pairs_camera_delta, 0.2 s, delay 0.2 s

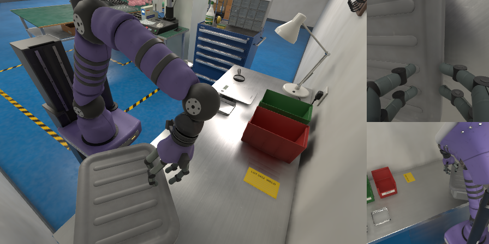R -58 150 478, -37 76 54, 86 7 50, 31, tips 18 -24 147, 18 24 147, -18 24 147, -18 -24 146. Camera 623, 7 -72 -69

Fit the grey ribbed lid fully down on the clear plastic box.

position x=-59 y=+8 z=-24 rotation rx=+5.9 ry=+8.4 rz=-8.8 grip=-1 thumb thumb_x=+0 thumb_y=+0 thumb_z=+0 index index_x=+0 index_y=+0 index_z=+0 middle middle_x=+0 middle_y=+0 middle_z=+0 ring ring_x=+0 ring_y=-1 ring_z=+0
